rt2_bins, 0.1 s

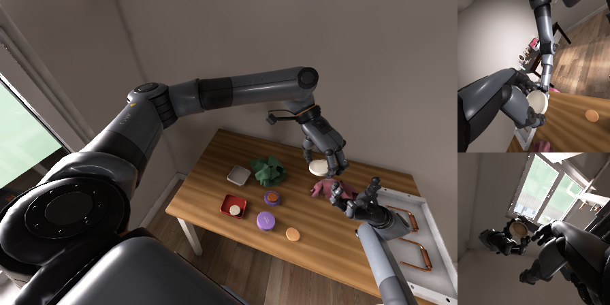R 510 -115 325, 0 36 93, -54 79 -30, 74, tips 16 1 124, 28 91 125, 6 92 125, -13 41 66. L 517 -18 338, 2 -29 -96, 48 84 -25, 53, tips 17 -11 123, 27 -80 125, 6 -80 124, -14 -43 56. Camera 119 42 722, 59 35 -73, 52 -86 0

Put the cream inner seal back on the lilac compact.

0 128 128 128 128 128 128 59 128 128 128 128 128 128 128 128 128 128 128 128 130 142 116 133 131 143 154 128 128 128 128 128 128 128 128 128 128 128 128
